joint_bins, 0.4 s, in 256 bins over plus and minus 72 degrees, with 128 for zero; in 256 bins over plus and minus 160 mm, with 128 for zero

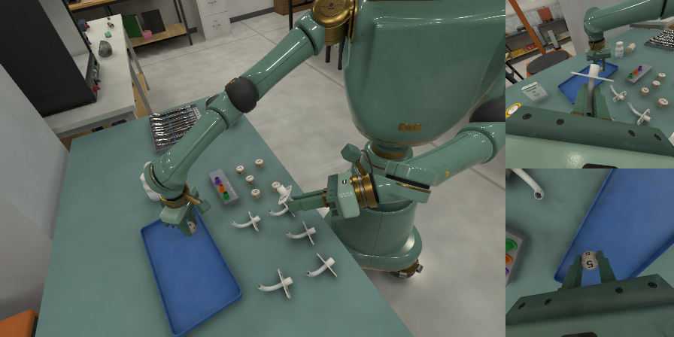R joints 58 48 -38 39 87 -100 -75, 511 -585 56, 0 -3 -100, 100 -5 0, 27. L joints 61 -20 -48 45 96 -50 109, 526 -291 218, 10 -94 -31, -91 4 -41, 10. Torso joints 348. Camera 879 -240 660, -69 -25 -68, -22 97 -13

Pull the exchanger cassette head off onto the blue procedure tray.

136 118 126 103 119 141 112 0 128 128 128 128 128 128 128 1 128
